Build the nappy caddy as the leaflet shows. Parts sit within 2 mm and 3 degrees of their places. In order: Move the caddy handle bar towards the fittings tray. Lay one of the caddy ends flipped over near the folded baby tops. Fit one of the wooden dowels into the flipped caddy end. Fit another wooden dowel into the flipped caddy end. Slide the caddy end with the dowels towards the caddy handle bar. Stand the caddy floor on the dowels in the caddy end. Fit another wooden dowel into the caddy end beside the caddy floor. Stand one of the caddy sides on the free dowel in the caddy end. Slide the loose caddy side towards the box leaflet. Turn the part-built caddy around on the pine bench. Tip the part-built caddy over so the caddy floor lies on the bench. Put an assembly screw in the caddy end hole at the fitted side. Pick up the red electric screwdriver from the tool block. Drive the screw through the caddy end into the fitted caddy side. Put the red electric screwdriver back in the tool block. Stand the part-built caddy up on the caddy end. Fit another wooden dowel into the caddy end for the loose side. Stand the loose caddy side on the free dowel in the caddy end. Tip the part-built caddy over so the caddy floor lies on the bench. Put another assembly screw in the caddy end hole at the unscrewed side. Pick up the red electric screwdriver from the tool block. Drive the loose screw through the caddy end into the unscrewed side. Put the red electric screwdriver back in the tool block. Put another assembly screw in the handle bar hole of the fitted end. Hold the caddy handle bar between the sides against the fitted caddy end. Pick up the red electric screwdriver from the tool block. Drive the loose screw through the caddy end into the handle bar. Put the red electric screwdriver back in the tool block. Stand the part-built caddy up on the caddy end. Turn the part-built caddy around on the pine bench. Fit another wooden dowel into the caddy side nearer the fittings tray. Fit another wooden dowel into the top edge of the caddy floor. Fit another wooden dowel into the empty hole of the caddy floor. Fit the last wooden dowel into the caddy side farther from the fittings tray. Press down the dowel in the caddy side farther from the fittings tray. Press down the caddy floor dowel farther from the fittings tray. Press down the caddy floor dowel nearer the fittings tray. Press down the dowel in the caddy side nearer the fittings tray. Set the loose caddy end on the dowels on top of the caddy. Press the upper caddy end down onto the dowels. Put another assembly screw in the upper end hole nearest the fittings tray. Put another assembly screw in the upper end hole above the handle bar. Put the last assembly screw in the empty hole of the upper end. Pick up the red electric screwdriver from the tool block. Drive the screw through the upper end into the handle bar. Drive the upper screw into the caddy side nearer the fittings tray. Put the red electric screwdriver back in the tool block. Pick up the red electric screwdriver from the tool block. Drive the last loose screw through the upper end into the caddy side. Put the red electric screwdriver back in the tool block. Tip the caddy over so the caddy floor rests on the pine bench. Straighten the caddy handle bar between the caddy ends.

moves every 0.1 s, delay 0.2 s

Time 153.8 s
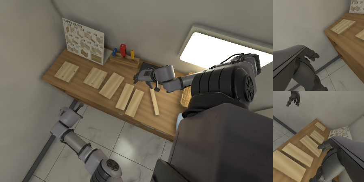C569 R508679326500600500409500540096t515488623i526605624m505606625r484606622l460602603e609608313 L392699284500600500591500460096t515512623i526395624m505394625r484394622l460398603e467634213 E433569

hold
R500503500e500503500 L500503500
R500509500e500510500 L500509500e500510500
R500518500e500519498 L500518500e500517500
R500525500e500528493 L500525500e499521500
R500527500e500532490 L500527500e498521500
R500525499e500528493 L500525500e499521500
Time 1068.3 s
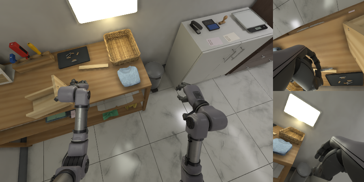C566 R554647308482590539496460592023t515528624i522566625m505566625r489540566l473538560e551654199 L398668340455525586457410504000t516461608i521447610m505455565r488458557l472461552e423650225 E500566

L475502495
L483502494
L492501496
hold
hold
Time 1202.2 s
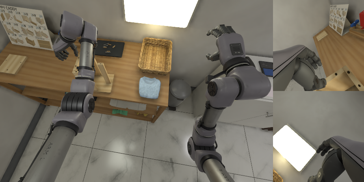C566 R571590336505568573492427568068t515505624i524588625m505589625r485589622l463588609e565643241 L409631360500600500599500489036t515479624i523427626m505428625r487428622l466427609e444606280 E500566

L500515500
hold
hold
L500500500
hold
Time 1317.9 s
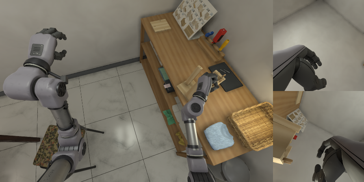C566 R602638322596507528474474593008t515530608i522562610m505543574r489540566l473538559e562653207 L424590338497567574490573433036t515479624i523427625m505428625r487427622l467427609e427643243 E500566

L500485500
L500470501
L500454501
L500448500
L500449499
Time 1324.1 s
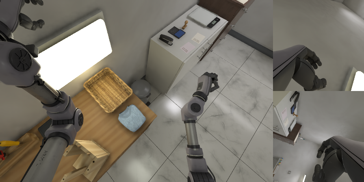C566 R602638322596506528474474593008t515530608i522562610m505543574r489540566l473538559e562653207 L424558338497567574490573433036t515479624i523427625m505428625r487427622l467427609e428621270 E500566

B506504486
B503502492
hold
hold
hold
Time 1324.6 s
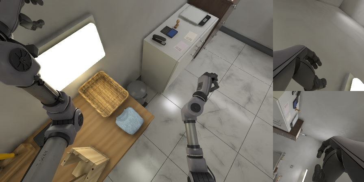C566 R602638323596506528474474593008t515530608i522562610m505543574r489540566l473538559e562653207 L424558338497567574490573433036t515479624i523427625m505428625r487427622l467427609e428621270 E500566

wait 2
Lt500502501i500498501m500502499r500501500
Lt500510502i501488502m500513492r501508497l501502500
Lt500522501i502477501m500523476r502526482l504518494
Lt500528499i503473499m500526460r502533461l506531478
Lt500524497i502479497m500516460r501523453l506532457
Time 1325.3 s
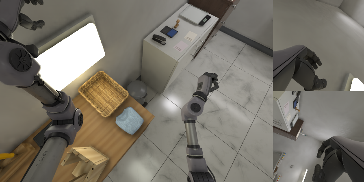C566 R602638322596506528474474593008t515530608i522562610m505543574r489540566l473538559e562653207 L424558338497567574490573433042t515484625i523421627m505435621r487432620l467428609e428621270 E500566

Lm500507476r500508464l503517458
Lm500501489r500500485
Li500499500m500500495r500500494
Lr500500497l500500497
hold
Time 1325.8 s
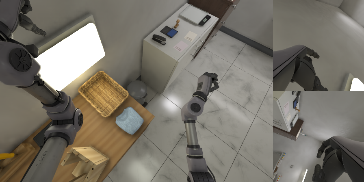C566 R602638322596506528474474593008t515530608i522562610m505543574r489540566l473538559e562653207 L424558338497567574490573433071t515512623i526395624m505457577r489460569l473462562e428621270 E500566

hold
R499499500500500501500 L495491503506502504500t500496501
R498497501500499502500 L489483505513504508500t500491501i500504501
R496495501501498503500 L481485503517505511500t500488501i499507501
R496495501501498504500 L477495499516505513500t500487500i499510501
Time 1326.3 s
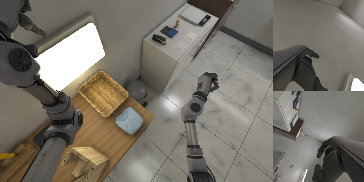C566 R602637322596507528474474593008t515530608i522562610m505543574r489540566l473538559e561653208 L422555339496563578486577437069t515510623i526395625m505457574r489460566l473463560e422622268 E500566

R496494500501498505500 L475512494511503514500t500488494i499510500
R495492501501498506500 L475528491506502514500t500489490i499510497
R495492502501497506500 L480541488500501514500t500489486i499510492
R495492502501497506500 L484548486496500513500t500490489i499510488
R495492502501497505500 L489548486494499510500t500490493i499510486
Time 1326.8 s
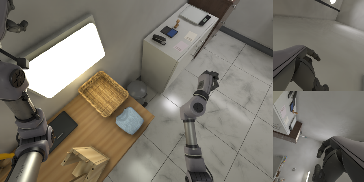C566 R600634323594515532473470591008t515530608i522562610m505543574r489540566l473538559e559653208 L411559338489545588464581454041t515490617i524412624m505457574r489460566l473463560e390627242 E500566

R495491501501498505500 L492544487492499508500t500490497i499510491
R495492501501498505500 L495539488492500507500t500490499i499510496
R495491502501498506500 L496535490492500506500t500490500i499510499
R495492502501497506500 L497531490493500505500t500492500i499511500
R496491502501497506500 L497529490493500504500t500501500i500502499
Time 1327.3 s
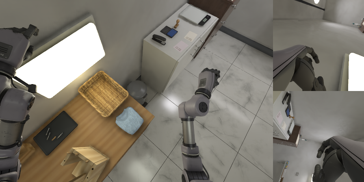C566 R597631324590523537472466590008t515530608i522562610m505543574r489540566l473538559e555653210 L405582331480552583452568445018t515475608i523428610m505457574r489460566l473463560e375623219 E500566

R496492501501498505500 L498529490493500504500t501495497i499509496m500500498r500500498l500500498
R495492501501498506500 L498530489492499503500t500507500i500502500m500500501r500500499l500500499
R495491502501498506500 L498530489492499503500t500502500i500503501m500500501l500500501
R495491502501497506500 L498530488492500503500t500500501i500500502m500500501r500500501l500500501
R495491502501497506500 L498532487492500503500t500497501
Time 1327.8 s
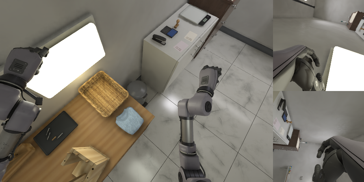C566 R595627325585531542472461587008t515530608i522562610m505543574r489540566l473538559e552653213 L404598325475560576448557437009t516472607i522438608m505457574r489460565l473463559e369617208 E500566

R495491502501497506500 L498532487492499502500t500497500
R495491502501497506500 L497532486492498501500t501490496i499510495m500500498r500500498l500500498
R495491502501497506500 L497532486492498501500t500499500i500500501m500499500r500499500l500499500
R494490502501497507500 L496532485491498501500t500497499i500503499m500500499l500500499
R495489502501497508500 L496533484491498501500t499503502i500494503m500500501r500500501l500500501
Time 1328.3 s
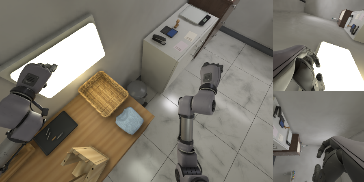C566 R592622327579539547471456585008t515530608i522562610m505543574r489540566l473538559e549653216 L402614318471569566447546429002t516466607i522443607m505457573r489460565l473462559e365611200 E500566

R494489502501497508500 L494533483491497501500i500497501
R493489502501496508500 L492534482491497500500
R493488503502496508500 L492535481491495499500
R493487503502496509500 L490536480491495498500t500501500e493485490
R493487503501496509500 L489535480492494497500e495488491
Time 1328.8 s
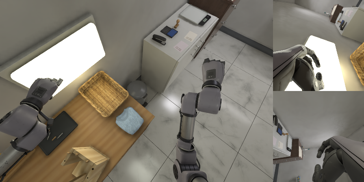C566 R589617328570548553472450582008t515530608i522562610m505543574r489540566l473538559e548652221 L399632309467578553450534420005t515468608i522439610m505456574r489460566l473462559e362605193 E500566

R493486503501496509500 L487534480492493498500e497489491
R492487503502495510500 L486532480492491497500e499495491
R493487502502495510500 L485531480493491497500e499495492
R493487503502496509500 L483530481493490497500e500495492
R493486503501496509500 L481530481494489497500e502497490
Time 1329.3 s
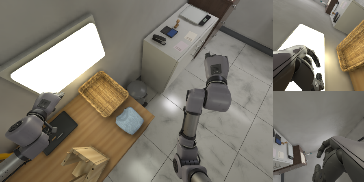C566 R584611330557557559475443579008t515530608i522562610m505543574r489540566l473538559e550650226 L393649298465586538463524410006t515469608i522439610m505456574r489460566l473462559e361601188 E500566

R493487503501496509500 L481527482495489496500e501498491
R494486503502496509500 L480527481495488496500e502499491
R493488503502495510500 L478527481496487496500
R493488503501495510500 L478526481497486496500
R493486503502495510500 L477526481497485495500
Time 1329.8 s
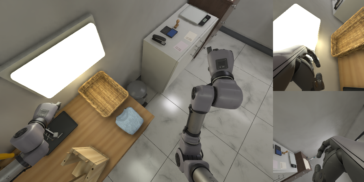C566 R580605332543563565479437575008t515530608i522562610m505543574r489540566l473538559e553648232 L383664288464591522482516403006t515469608i522439610m505456574r489460566l473462559e362601183 E500566

R493487503502496509500 L477524482497485495500
R493488503501496509500 L476524481498484495500
R494488503501496509500 L475525481499483495500
R494489503502496508500 L474526480500482495500
R494490502502496507500 L473528478500480493500
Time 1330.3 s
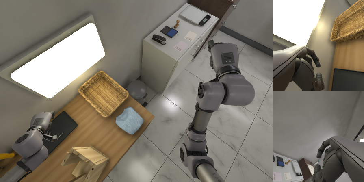C566 R576598334526567569484432572008t515530608i522562610m505543574r489540566l473538559e558646237 L371678278468594509511513401006t515469608i522439610m505456574r489460566l473462559e365604178 E500566

R495491502501497507500 L470533474500476492500
R496491502501497507500 L469537472501472491500
R496492502501497506500 L472540471503470490500
R496493502501497505500 L476540471503470489500
R497495501501498504500 L483536475503473490500
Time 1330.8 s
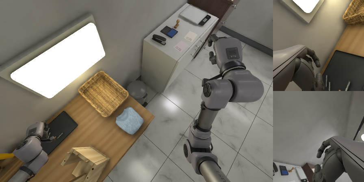C566 R573593335513568572489428569008t515530608i522562610m505543574r489540566l473538559e562644239 L356695266481598499552509415006t515469608i522439610m505456574r489460566l473462559e373613172 E500566

R497495502501498504500 L488534479503475490500
R498495501501499503500 L494527485503481493500
R498496501500499503500 L496520489502486495500
L498509495501493497500
hold
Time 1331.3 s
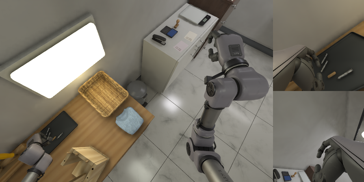C566 R571591336507567574492427568008t515530608i522562610m505543574r489540566l473538559e563643241 L350712255498600499583501444006t515469608i522439610m505456574r489460566l473462559e381623170 E500566

L500500500
hold
L501501500
L502507504
L503514506500501501500
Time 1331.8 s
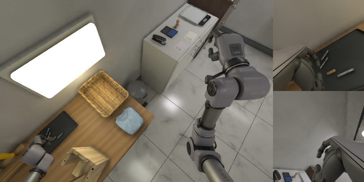C566 R571590336505568573492427568008t515530608i522562610m505543574r489540566l473538559e564643241 L349713254500600500585500447006t515469608i522439610m505456574r489460566l473462559e382624171 E500566

L504520507
L503521505
L502519503
L501514501
L500508500
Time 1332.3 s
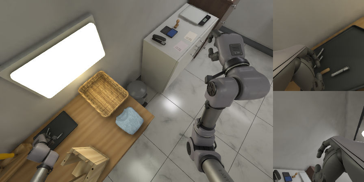C566 R571590336506568573492427568008t515530608i522562610m505543574r489540566l473538559e564643241 L351721256500600500585500447006t515469608i522439610m505456574r489460566l473462559e390633175 E500566

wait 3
Li500499500
L500501499
hold
hold
Lt500499500i500501500
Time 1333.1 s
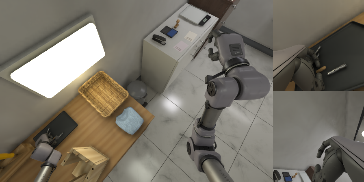C566 R571590336505568573492427568008t515530608i522562610m505543574r489540566l473538559e564643241 L351724256499600500585500447006t516469608i522438609m505456574r489460566l473462559e392635175 E500566

Lt500495500i500504500
hold
Li500504501
L501501500t500498501i500504501
Lt500498501i500504501
Lt500497500i500505500
Lt500501499i500501499
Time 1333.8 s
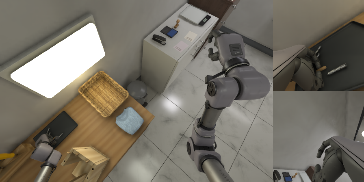C566 R571590336505568573492427568008t515530608i522562610m505543574r489540566l473538559e564643241 L351724257499600500585501447000t515464608i522445610m505456574r489460566l473462559e392635175 E500566

Lt501498498i500502498m500500498r500500498l500500499
L500501500i500503498m500500497r500500497l500500497
Lt501496499m500500497
L500500500m500500497r500500497
Lm500500497r500500497l500500498
